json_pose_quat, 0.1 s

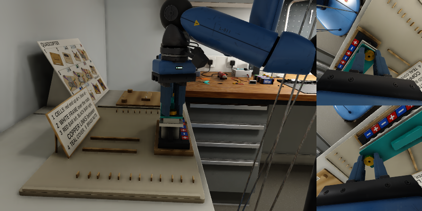R 409 -90 126, 0 0 -100, 39 92 0, 25. L 408 92 125, 0 0 -100, 91 42 0, 25. Base. Camera 430 685 312, 2 -96 -29, -100 -3 3
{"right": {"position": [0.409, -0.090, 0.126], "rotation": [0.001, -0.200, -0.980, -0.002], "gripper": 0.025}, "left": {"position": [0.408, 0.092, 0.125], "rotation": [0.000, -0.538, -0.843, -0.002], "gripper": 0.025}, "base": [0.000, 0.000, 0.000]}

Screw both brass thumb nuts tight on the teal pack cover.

{"right": {"position": [0.410, -0.092, 0.126], "rotation": [0.001, -0.439, -0.899, -0.002], "gripper": 0.015}, "left": {"position": [0.407, 0.089, 0.125], "rotation": [0.002, -0.729, -0.685, 0.002], "gripper": 0.015}}
